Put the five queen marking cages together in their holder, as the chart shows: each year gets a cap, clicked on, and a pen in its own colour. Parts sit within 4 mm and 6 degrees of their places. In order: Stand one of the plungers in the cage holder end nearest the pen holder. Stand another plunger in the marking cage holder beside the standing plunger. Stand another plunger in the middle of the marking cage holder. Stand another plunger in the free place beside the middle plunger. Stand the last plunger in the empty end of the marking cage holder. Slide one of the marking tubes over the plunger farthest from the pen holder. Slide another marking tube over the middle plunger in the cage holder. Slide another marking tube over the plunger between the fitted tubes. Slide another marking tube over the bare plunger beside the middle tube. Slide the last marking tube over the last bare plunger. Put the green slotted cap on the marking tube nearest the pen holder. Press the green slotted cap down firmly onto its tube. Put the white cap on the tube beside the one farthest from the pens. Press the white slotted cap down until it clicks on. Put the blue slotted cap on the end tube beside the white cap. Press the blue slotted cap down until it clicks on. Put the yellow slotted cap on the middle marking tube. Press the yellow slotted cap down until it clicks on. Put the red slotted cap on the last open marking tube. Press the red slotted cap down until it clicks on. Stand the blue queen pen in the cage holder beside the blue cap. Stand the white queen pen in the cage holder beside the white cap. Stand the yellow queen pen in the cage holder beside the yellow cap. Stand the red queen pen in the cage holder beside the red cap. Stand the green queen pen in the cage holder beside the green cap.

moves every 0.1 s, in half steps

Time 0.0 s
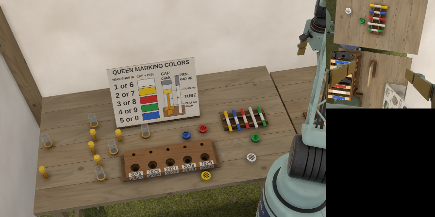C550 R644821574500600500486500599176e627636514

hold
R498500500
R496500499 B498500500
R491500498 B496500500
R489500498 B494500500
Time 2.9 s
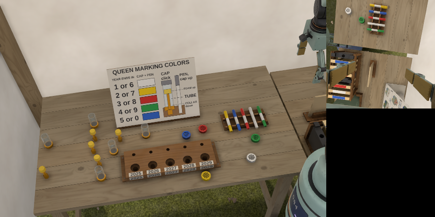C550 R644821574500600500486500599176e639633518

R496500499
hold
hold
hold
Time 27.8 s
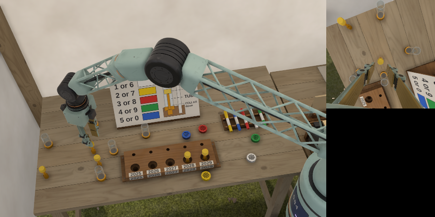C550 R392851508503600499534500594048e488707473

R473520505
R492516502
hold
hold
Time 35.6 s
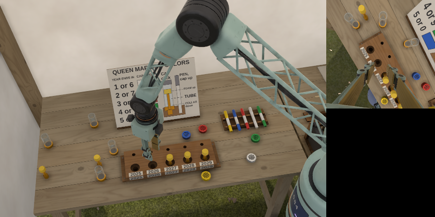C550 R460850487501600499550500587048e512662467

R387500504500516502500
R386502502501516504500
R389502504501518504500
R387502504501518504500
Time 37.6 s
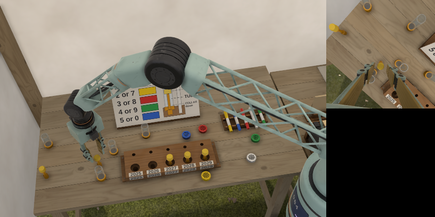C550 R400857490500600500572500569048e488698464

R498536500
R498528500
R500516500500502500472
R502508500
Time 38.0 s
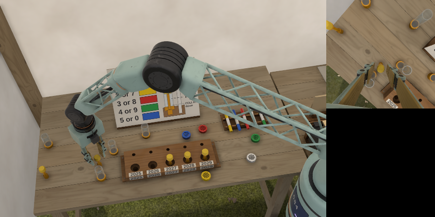C550 R399862490500600500572500569048e486703464

hold
hold
hold
hold
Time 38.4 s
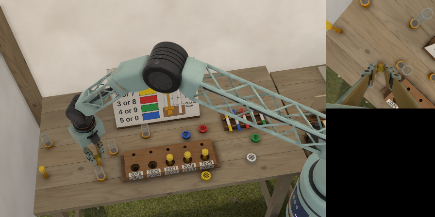C550 R399863490500600500573500569027e486703464

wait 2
R500486500
R504472499
R520450498500498500500
R544442495500496500500
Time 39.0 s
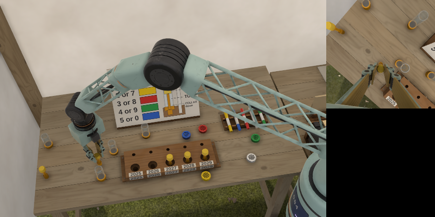C550 R401858490500600500572500569027e488698464

R574446491500496498500
R594462490500494498500
R606482489499494496500
R612488490499494494500
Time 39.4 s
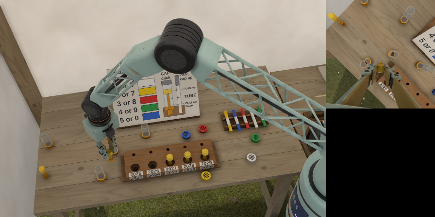C550 R419849488498600501570501572027e498679463

R610496488499494494500
R610500488499494494500
R610502488499494494500
R610502490499494494500
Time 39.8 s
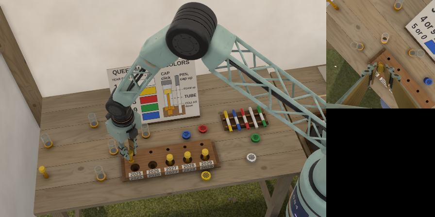C550 R442849485498600501566501575027e507667463

R602504490497496495500
R588508491497496495500
R564518493499498494500
R538528497
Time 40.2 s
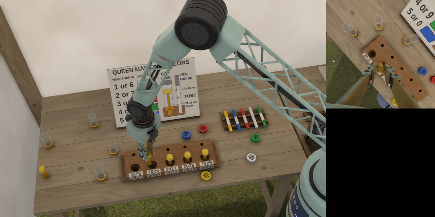C550 R460850483498600500564501576027e512661465

R516530499
R504526499
R500514500
hold
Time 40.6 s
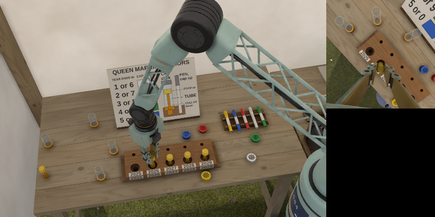C550 R462856483501600500565500576027e509665466

hold
hold
R498504502
R498508502
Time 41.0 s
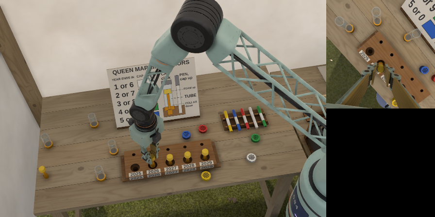C550 R462856483500600500565500576027e509665466

R498510502
R500510500
R500510500
R500510500
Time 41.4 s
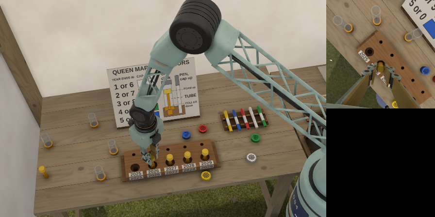C550 R462858483500600500565500576027e508666466

R500510500
R502510500
R502510500
R500508500
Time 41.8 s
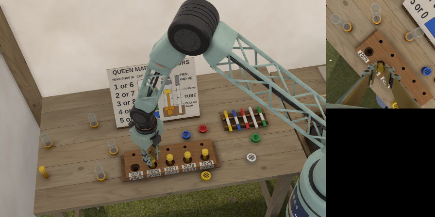C550 R462860483500600500565500576027e507668467

hold
R500502500
R500500500
hold
R500500500500500500510
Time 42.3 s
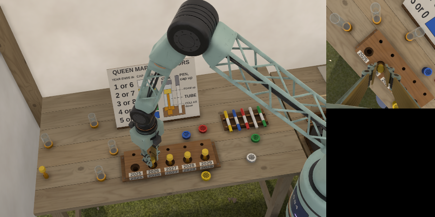C550 R462861483500600500565500576027e507668467

R500500500500500500509
hold
hold
R500498500500500500512
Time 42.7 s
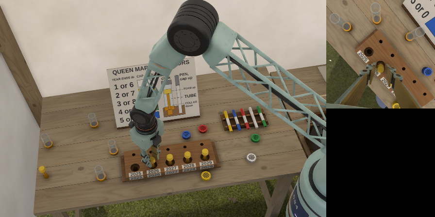C550 R462861483500600500565500576036e507668467

R500486500
R496470499
R477456498500498502500
R453454497500496502500
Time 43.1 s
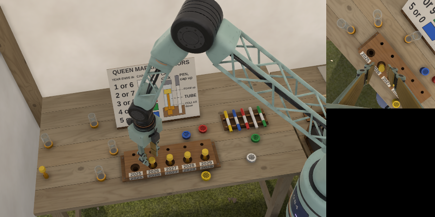C550 R459854483499600500564501577048e509665466

R420464496503492505500
R399478494506488511500
R388492492507486513500
R384498492507486515500
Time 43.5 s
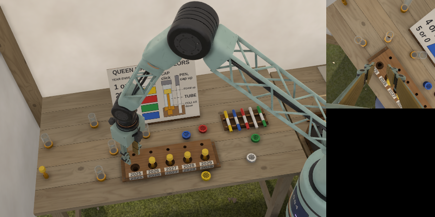C550 R438849482493600503557501582048e507666461

R382500493507486517500
R382502491508484519500
R384502492508484521500
R384504492506484521500
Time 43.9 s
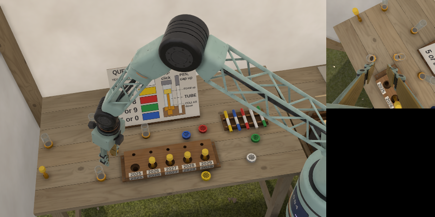C550 R414850481483598507548502588048e500673457

R384504492506484521500
R384504492508484521500
R382504493508484521500
R384502490508486519500
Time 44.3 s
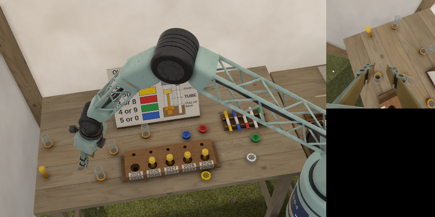C550 R390850480472596509537503593048e494682454

R382502493508486521500
R384504492508484521500
R384504492506484521500
R384504492506484521500
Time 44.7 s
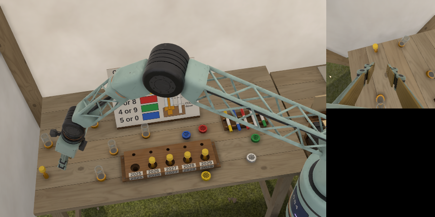C550 R370850478463592509529502596048e487694452

R384506492506484521500
R386506492506486519500
R401510493505492515500
R421512493504496511500
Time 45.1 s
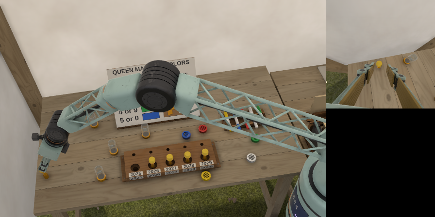C550 R345851477455589509520500598048e481709451

R452516495502498510500
R478520500
R494514501
hold
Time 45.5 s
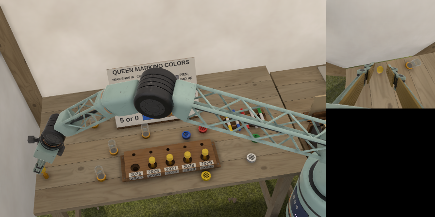C550 R341854477452587509519500598048e478716450

hold
hold
R500512500
R498524500
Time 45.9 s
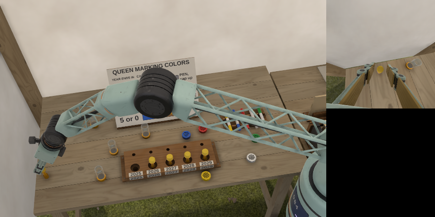C550 R341855477451587509519500598048e478716450

R498536500
R500538500
R500530500
R500518500500500502472
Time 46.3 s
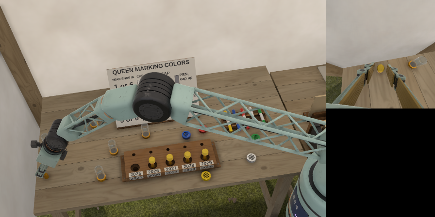C550 R340862477451587509519500598048e477721451

R500510500
R502506500
hold
hold
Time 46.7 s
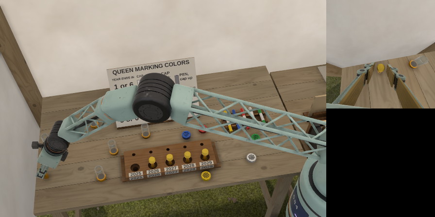C550 R341863477451587509519500598046e476721451

hold
hold
hold
hold
R500486502500500500493
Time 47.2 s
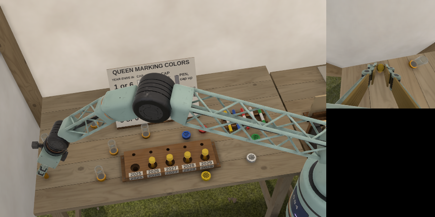C550 R341863477451587509519500598027e476721451

R507472503
R535462509
R562462516500502498500
R590470523500504498500
